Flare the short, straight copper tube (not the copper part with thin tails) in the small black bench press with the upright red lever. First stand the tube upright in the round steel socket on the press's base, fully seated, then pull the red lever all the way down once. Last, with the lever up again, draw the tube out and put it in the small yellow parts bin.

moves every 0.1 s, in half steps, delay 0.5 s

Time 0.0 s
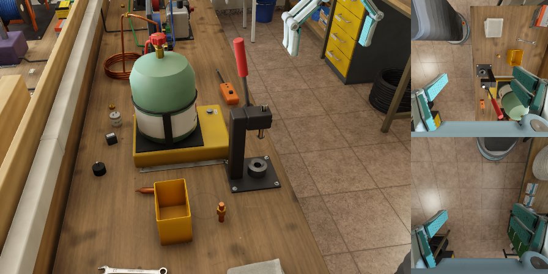C540 R702644480500600500401500487120e709606424 L550567387500600500401500487120e568530333

hold
L498512503502496504500
L493530507505490506488
L486548512507482510500
L483560517508476516476
L484570523509472519500
L487570525510472520488
L489572526512470521500
L489568526512470521483
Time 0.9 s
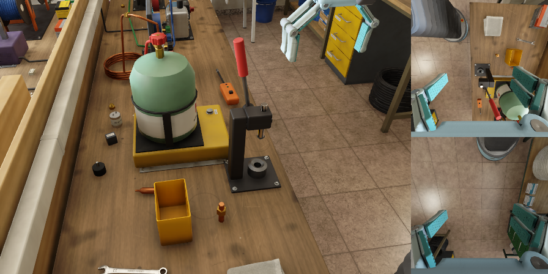C540 R702645480500600500401500487120e709606424 L549571388497600502402497482117e566531331

L490568525512470521500
L489570522512472521482
L488572521514472522500
L484572518515472520482
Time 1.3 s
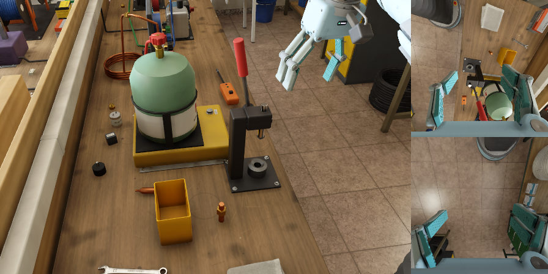C540 R702644480500600500401500487120e709606424 L546586392483598506409486462083e561537329

L483576513515472520500
L480582508516472519500
L474588501519472518500
L470594493520472520500
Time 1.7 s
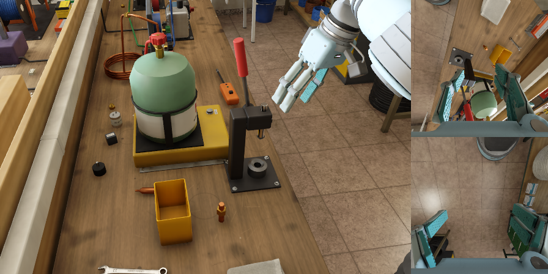C540 R702645480500600500401500487120e709606424 L543601398466594509422477442058e555543332

L468598487522476518500
L467600484522478518500
L467602481520480517500e479662470
L467602477518482516500e497658463
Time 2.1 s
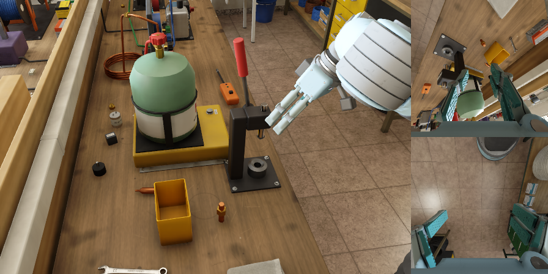C540 R702645480500600500401500487120e709606424 L539618400451587510439475425046e550550339

L466600478520482514500
L459598478520480514500
L454590479520480514500
L452582481521480512500
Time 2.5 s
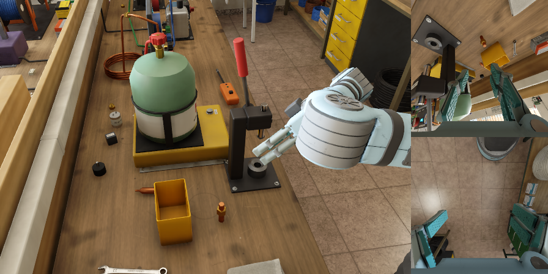C540 R702644480500600500401500487120e709606424 L532639398439578514455481413046e541575339

L458568487517484510500
L465554494510492507500
L477536498505496503500
L490516497
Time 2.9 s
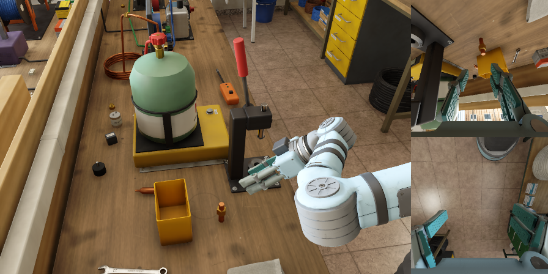C540 R702644480500600500401500487120e709606424 L524660395431570516469491405046e543607331

hold
hold
hold
hold
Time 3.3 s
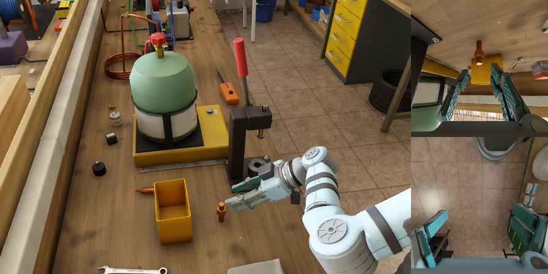C540 R702644480500600500401500487120e709606424 L516673394425564517478500402046e552624325

L488514503500498500500
L478528506500496500500
L475538507500494500500
L477538505
L479532505500498500500
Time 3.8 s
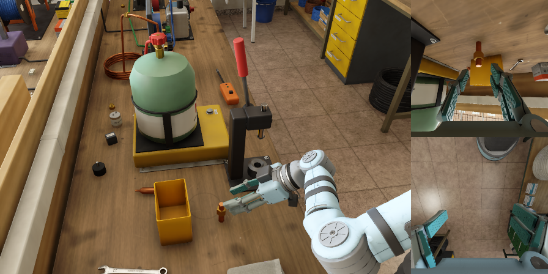C540 R702645480500600500401500487120e709606424 L515674393425564517479500402046e553625325

L485524504
L492512501
hold
hold
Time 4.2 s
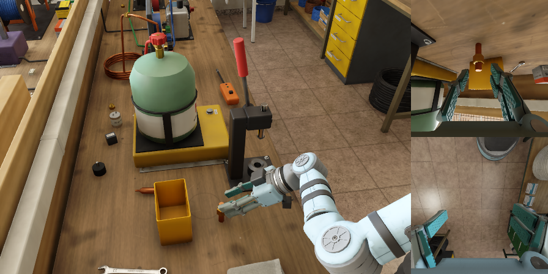C540 R702644480500600500401500487120e709606424 L511679394425564514481500402046e556631327

L500500500500500500460
L500500500500500500460
L502500501500500500460
L500500500500500500473
